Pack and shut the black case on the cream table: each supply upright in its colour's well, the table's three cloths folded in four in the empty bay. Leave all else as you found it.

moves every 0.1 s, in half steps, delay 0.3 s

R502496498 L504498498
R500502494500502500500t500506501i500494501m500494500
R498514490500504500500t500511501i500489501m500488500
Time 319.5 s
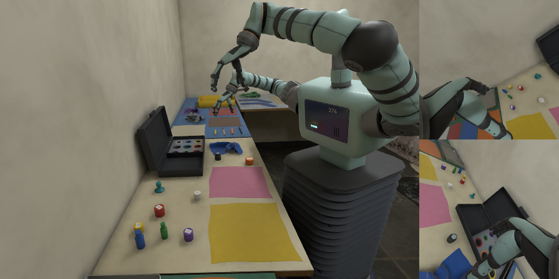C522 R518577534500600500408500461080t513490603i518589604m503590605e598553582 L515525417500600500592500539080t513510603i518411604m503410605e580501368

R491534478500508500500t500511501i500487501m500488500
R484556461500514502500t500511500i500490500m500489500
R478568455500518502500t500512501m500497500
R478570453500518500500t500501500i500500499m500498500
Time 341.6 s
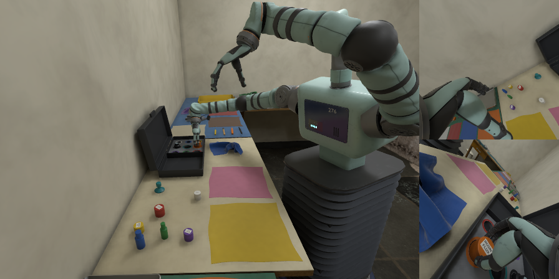C522 R478626552500600500491500400035t512513604i518560605m503561606e548572563 L515525417500600500592500539080t513510603i518411604m503410605e580501368

R504502500
hold
R502498498
hold
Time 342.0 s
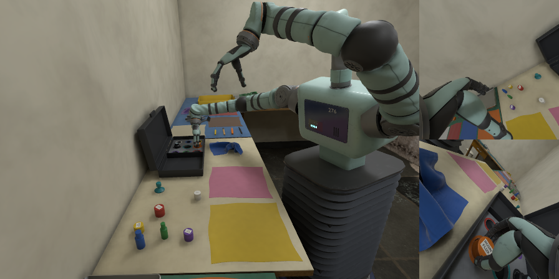C522 R478628553500600500491500400035t512513604i518560605m503561605e548573563 L515525417500600500592500539080t513510603i518411604m503410605e580501368

hold
Rt501509499i500495499m500496499
Rt500502500i500499500m500499500
Rt500499500i500501500m500501500
Rt500499500i500502500m500502500
Rt500498500i500502500m500502500
Rt500498500i500503500m500503500
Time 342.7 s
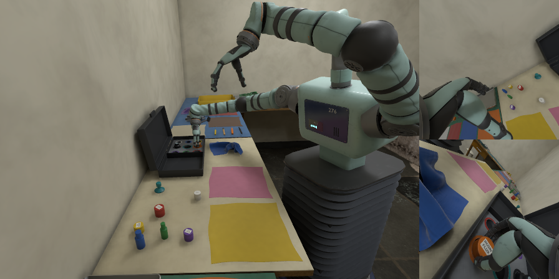C522 R478629553500600500491500400038t512511604i518561605m503562606e548574563 L515525417500600500592500539080t513510603i518411604m503410605e580501368

Rt500493500i500509500m500509500
R504494498t501495500
Rt501499500
hold
hold
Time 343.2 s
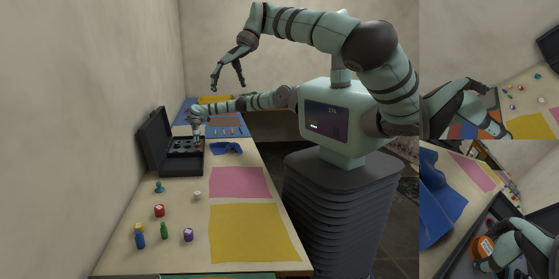C522 R478629553500600500491500400048t512507604i518567605m503568606e548574563 L515525417500600500592500539080t513510603i518411604m503410605e580501368

hold
R504484498t500504500i500498500m501499499
R504468498t500502500m500498500
R504442496i500499500
R504424490500506500500m500499500
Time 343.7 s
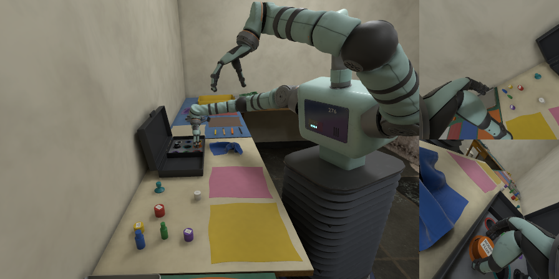C522 R478629553500600500491500400052t513507604i518571605m503571606e548573563 L515525417500600500592500539080t513510603i518411604m503410605e580501368

R509438470500516500500
R512466450500526500500
R514484443500530500500
R514494441498532500500e529480519
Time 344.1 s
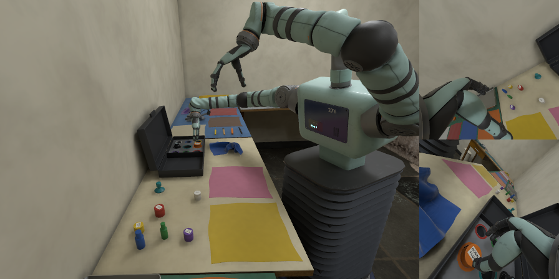C522 R479616551500600500487500401048t513509604i518570605m503569605e550568566 L515525417500600500592500539080t513510603i518411604m503410605e580501368

R514498441498532500500
R514498441498532500500
R514498441498532502500
R512498442500530502500
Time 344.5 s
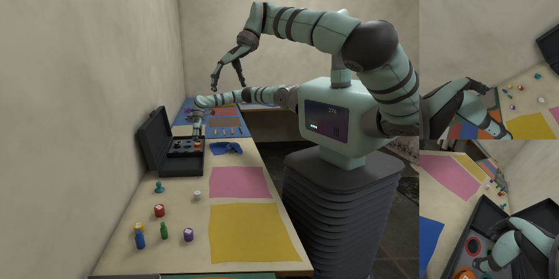C522 R481614538500600501465501406048t513509604i518570605m503569605e557562571 L515525417500600500592500539080t513510603i518411604m503410605e580501368

R512496440498530500500
R514496441498532500500
R514498443500532500500
R514498443500530500500
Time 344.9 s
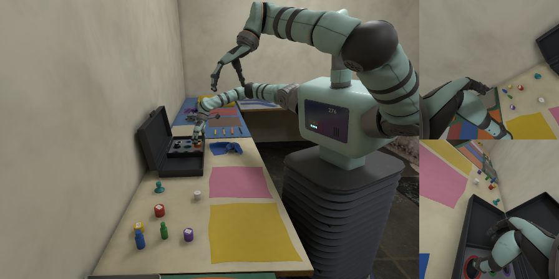C522 R483614525500600501444501417048t513509604i518570605m503569605e560556573 L515525417500600500592500539080t513510603i518411604m503410605e580501368

R514496441500530500500
R514496441498532500500
R514496443498532502500
R512498442500532502500
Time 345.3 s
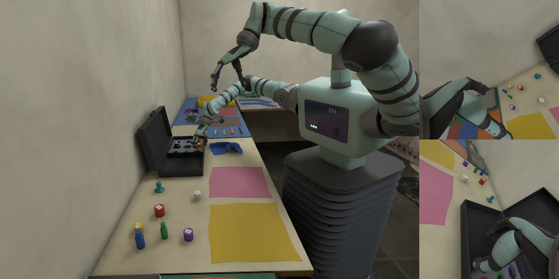C522 R486615513501600501426501433048t513509604i518570605m503569605e557545571 L515525417500600500592500539080t513510603i518411604m503410605e580501368

R512498442500532500500
R512496440498532500500
R512496440498532500500
R512496440500532500500
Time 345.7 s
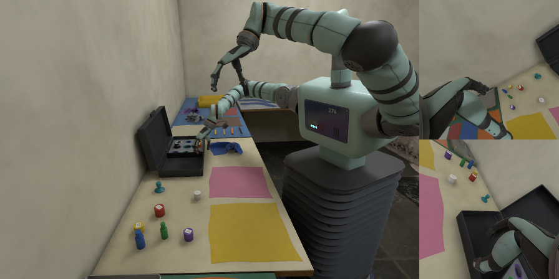C522 R488615500500600501412500452048t513509604i518570605m503569605e553551569 L515525417500600500592500539080t513510603i518411604m503410605e580501368

R512496446500528500500
R510498456500524500500
R507498468500518500500
R507496480500510502500
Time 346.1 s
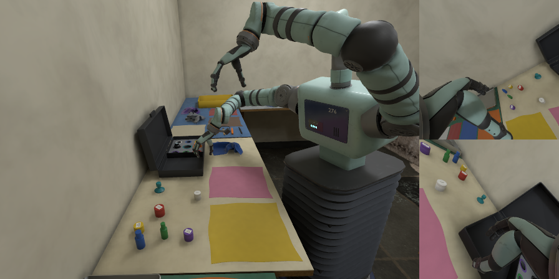C522 R491615487500600500403500474048t513509604i518570605m503569605e545565563 L515525417500600500592500539080t513510603i518411604m503410605e580501368

hold
R504496498
hold
hold
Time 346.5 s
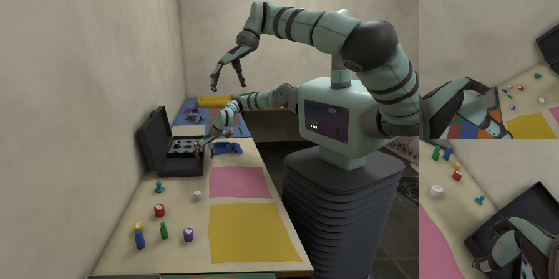C522 R491615481500600500401500485048t513509604i518570605m503569605e539572556 L515525417500600500592500539080t513510603i518411604m503410605e580501368

B501501501
B505506511
B513516528
B521525544
B526530552
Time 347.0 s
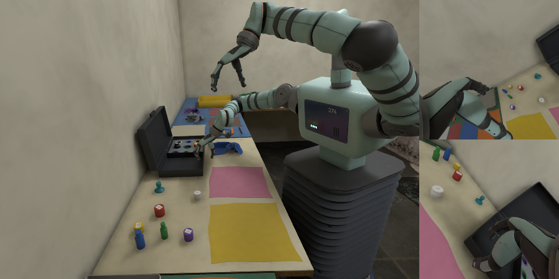C522 R492615481500600500401500485048t513509604i518570605m503569605e539572555 L515525417500600500592500539080t513510603i518411604m503410605e580501368

B525529550
B519523540
B510512522
hold
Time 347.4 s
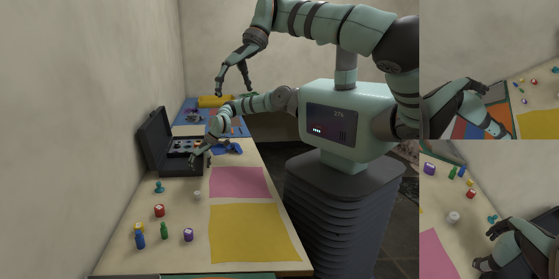C522 R486615452500600500404500473048t513509604i518570605m503569605e524572531 L517525391500600500587500550080t513510603i518411604m503410605e588502350

hold
hold
hold
hold
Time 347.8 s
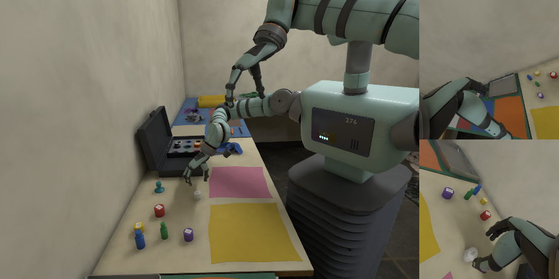C522 R485614432499600500406499466048t513509604i518570605m503569605e517571516 L521525373500600500583500556080t513510603i518411604m503410605e594500340

hold
hold
hold
hold
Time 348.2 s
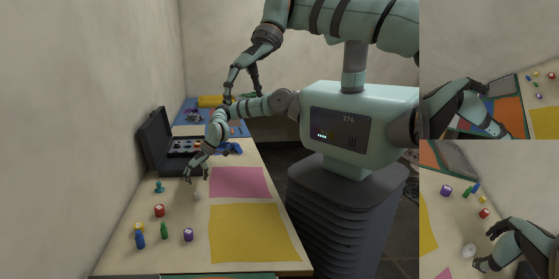C522 R485615433500600500406500466048t513509604i518570605m503569605e517572516 L520525375500600500583500556080t513510603i518411604m503410605e593501340

Rt500501500i500499500
R500502496t500502500
R500510496t500507500i500496500m500498500
R500522496t500502500i500499500m500499500
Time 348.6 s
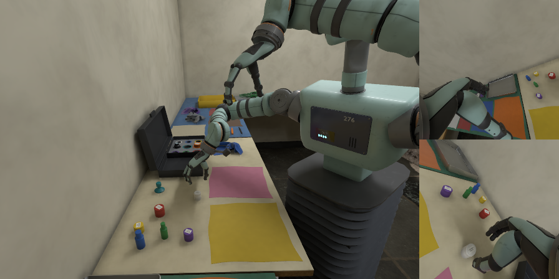C522 R485615433500600500406499466048t513509604i518570605m503569605e517572516 L520524375500600500583500556080t513510603i518411604m503410605e593501340

R498530496t500506500i500496500m500497500
R498536498t500499500i500499500m500498500
R498536498
R500532496i500501500
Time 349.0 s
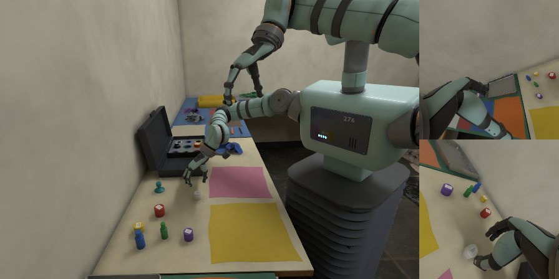C522 R484618433500600500406500466042t513513604i518567605m503568605e517574515 L520525375500600500583500556080t513510603i518411604m503410605e593501340

R502528498
R502518500
R502508500
R502502500
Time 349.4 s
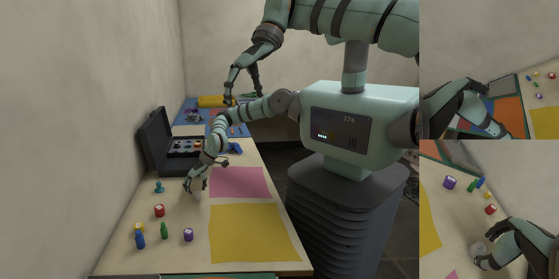C522 R483626432500600500406500466041t513512604i518566605m503567605e519579514 L520525375500600500583500556080t513510603i518411604m503410605e593501340

hold
hold
hold
Rt500505500i500495500m500495500
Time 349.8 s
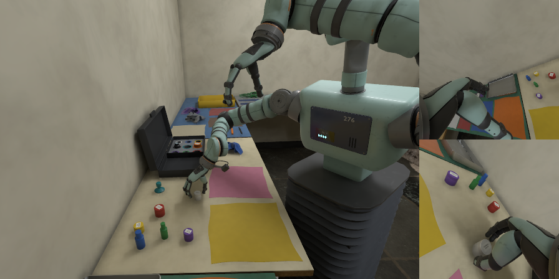C522 R483630432500600500406500466042t513512604i518567605m503566605e519581514 L520525375500600500583500556080t513510603i518411604m503410605e593501340

hold
Rt500505500i500495500m500495500
Rt500504500i500495500m500495500
Rt500504500i500495500m500495500
Ri500495500m500495500
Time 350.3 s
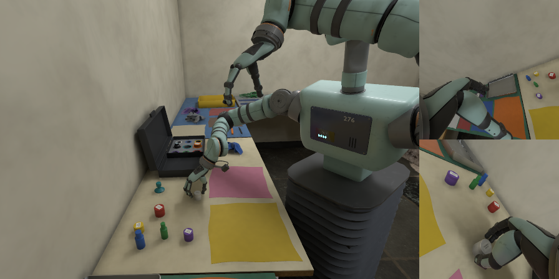C522 R483630432500600500406500466034t513516604i518562605m503562605e519581514 L520525375500600500583500556080t513510603i518411604m503410605e593501340

Rt500504500i500495500m500495500
Rt500504500i500495500m500495500
Rt500499500i499500500m500495500
Rt500505499i500497499m500499499
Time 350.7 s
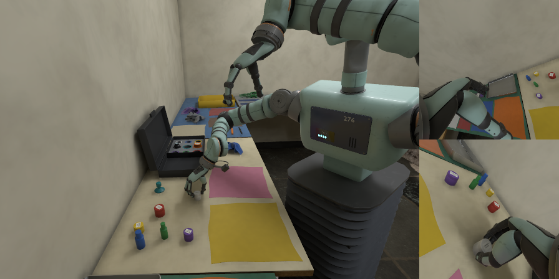C522 R483630432500600500406500466025t513519604i518557605m504557605e519581514 L520525375500600500583500556080t513510603i518411604m503410605e593501340

Rt501511498i500494498m500499499
hold
Rm500498499
Rt500510498i499493499m500496499
Ri499493498
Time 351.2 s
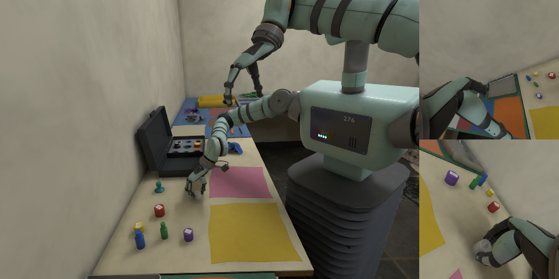C522 R483630432500600500406500466022t513520605i518555605m503555605e519581514 L520525375500600500583500556080t513510603i518411604m503410605e593501340

Rt500511498i499492498
hold
Rt501512497e504514494
R504496498e516540493
Re526558489
R502496500t501512497i500492498m500496498e531562485
R502486502e518538489
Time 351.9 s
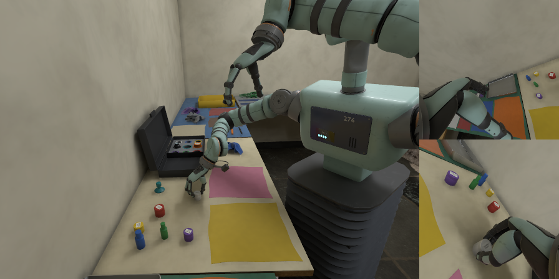C522 R483630432500600500406500466021t512521605i518555605m503554605e520582514 L520525375500600500583500556080t513510603i518411604m503410605e593501340

R502472502i500491497e502506494
R500442506t501513496
R497416514500502500500
R492426538500508500500t501514496
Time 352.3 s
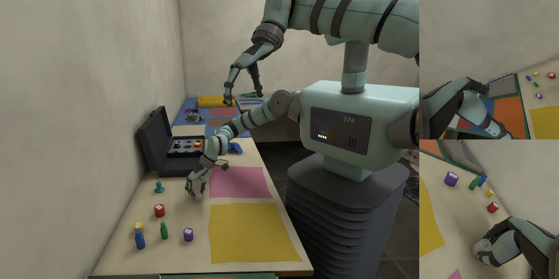C522 R483629432500600500406500466021t513521605i518555606m503554605e525593512 L520525375500600500583500556080t513510603i518411604m503410605e593501340

R485452567502514500500m501496499
R480474587502516500500
R478490593500518500500
R478496595500520500500e542474554
